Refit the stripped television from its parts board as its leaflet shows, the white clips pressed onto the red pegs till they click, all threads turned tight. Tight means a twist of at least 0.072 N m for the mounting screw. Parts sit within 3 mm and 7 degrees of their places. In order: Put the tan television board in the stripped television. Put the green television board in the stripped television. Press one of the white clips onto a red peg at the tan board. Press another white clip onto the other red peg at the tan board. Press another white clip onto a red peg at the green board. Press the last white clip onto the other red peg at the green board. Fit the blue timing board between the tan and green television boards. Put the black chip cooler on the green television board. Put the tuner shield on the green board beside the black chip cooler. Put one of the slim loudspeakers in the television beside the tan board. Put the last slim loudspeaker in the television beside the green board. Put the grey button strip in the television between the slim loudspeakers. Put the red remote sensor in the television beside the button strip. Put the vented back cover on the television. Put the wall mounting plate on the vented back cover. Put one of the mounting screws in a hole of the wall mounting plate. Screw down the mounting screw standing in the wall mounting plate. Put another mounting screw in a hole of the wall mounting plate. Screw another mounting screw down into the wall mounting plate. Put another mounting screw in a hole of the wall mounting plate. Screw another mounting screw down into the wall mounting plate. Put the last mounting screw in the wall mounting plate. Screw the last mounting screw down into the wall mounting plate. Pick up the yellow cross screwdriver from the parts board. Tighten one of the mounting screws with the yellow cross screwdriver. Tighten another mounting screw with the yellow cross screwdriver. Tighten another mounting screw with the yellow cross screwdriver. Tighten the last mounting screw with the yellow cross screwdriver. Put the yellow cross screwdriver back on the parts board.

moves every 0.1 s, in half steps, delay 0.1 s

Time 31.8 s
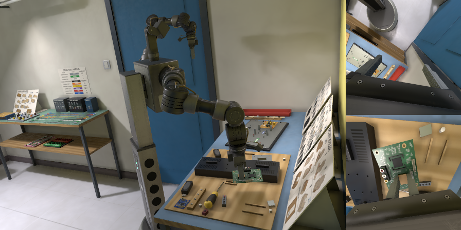C517 R550662518505600507487508401020e490569519 L528560774500600500509500600110e466491790

R548500622498468499500
R548500622498468499500e573504507
R546498622498468499500e586506513
R548498622498468499500e596506519
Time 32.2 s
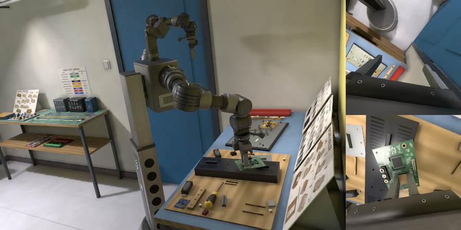C517 R560663543503600506510506401020e503569520 L528561774500600500509500600110e466491790

R549498621498468499500
R549500621498468499500
R546500622497468501500
R547498620497468501500
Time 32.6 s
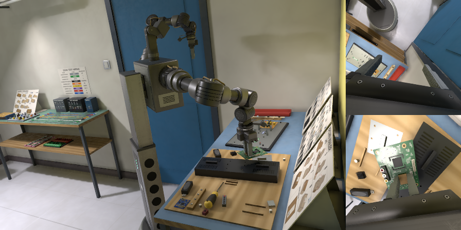C517 R570663568503600504533503406020e525569525 L528561774500600500509500600110e466490790

R547498620498468499500
R546498622498468499500
R546498622498468499500
R548498622498468499500
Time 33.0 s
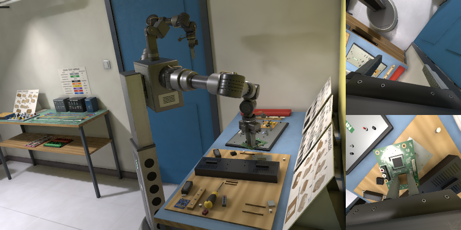C517 R580663593501600503554502416020e551568540 L528561774500600500509500600110e466490790

R547500620497468501500
R547500620497468501500e586492615
R547498620497468501500
R546502617498468499500
